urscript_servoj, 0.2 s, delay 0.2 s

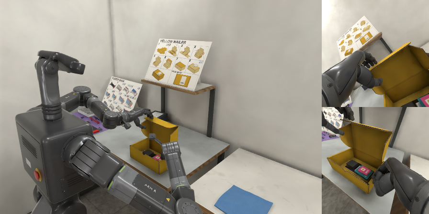R joints 39 54 -44 122 54 -50 51, 447 -118 90, 3 53 -85, 96 22 17, 0, tips 21 44 81, 17 48 124, 6 44 74, -10 40 67, -22 39 60. L joints 95 32 -102 129 4 -90 100, 497 49 215, 70 -7 -72, -71 7 -70, 50, tips 15 -15 124, 21 -79 125, 4 -81 125, -12 -79 121, -27 -82 109. Torso joints 293. Base. Camera -276 -806 720, 67 66 -34, 70 -72 0
servoj([0.6818, 0.9475, -0.7709, 2.1290, 0.9491, -0.8642, 0.8882]) # right
rq_move(255) # right
set_thumb([0.021, 0.044, 0.081]) # right
set_index([0.017, 0.048, 0.124]) # right
set_middle([0.006, 0.044, 0.074]) # right
set_ring([-0.010, 0.040, 0.067]) # right
set_little([-0.022, 0.039, 0.060]) # right
servoj([1.6645, 0.5650, -1.7815, 2.2587, 0.0766, -1.5744, 1.7430]) # left
rq_move(122) # left
set_thumb([0.015, -0.015, 0.124]) # left
set_index([0.021, -0.079, 0.125]) # left
set_middle([0.004, -0.081, 0.125]) # left
set_ring([-0.012, -0.079, 0.121]) # left
set_little([-0.027, -0.082, 0.109]) # left
set_torso([0.293])
set_base([0.000, 0.000, 0.0000])

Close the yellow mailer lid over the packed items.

servoj([0.6636, 0.9357, -0.7904, 2.1066, 0.9295, -0.8622, 0.8807]) # right
set_thumb([0.022, 0.043, 0.081]) # right
set_index([0.013, 0.064, 0.128]) # right
servoj([1.8218, 0.5681, -1.5884, 2.1228, 0.6630, -1.4657, 1.5297]) # left
rq_move(123) # left
set_index([0.021, -0.080, 0.125]) # left
set_middle([0.004, -0.080, 0.125]) # left
set_ring([-0.012, -0.080, 0.121]) # left
set_torso([0.295])
